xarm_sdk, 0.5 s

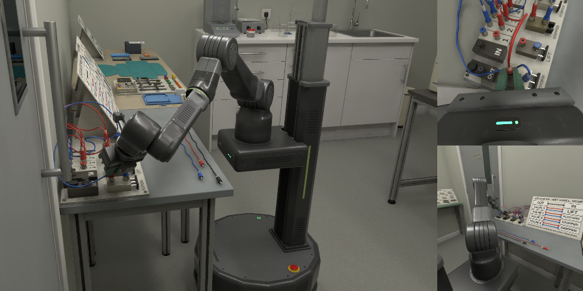R 619 377 69, 29 -62 -73, -91 -42 -1, 11. Base. Camera 650 1490 590, -27 -89 -38, -96 28 4
arm.set_servo_cartesian([618.5, 376.7, 68.7, -179.6, -43.3, -65.2])
arm.set_gripper_position(89)
base.move(0.0, 0.0, 0.0)

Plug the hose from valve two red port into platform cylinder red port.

arm.set_servo_cartesian([617.3, 376.3, 54.3, -180.0, -42.7, -64.8])
arm.set_gripper_position(0)
base.move(-0.1, 0.1, 0.0)
